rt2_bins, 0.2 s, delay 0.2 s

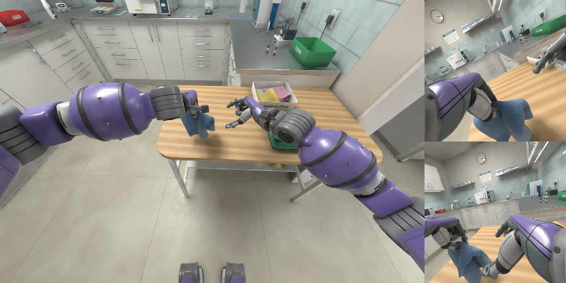R 552 -63 968, 24 73 -64, 96 -10 25, 48, tips 15 4 124, 15 90 126, 6 44 74, -10 40 66. L 584 60 950, 26 -14 -96, -97 -1 -26, 0, tips 11 -37 124, 17 -55 124, 7 -45 63, -10 -43 56. Base. Head 0 52. Camera 160 0 1310, 62 0 -78, 0 -100 0

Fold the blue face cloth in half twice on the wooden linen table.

0 124 131 127 132 129 119 123 128 127 128 128 128 128 128 128 128 128 128 128 128 128 128 128 128 128 255 128 128 128 128 128 128 128 128 128 128 128 128 128 128 128 128 128
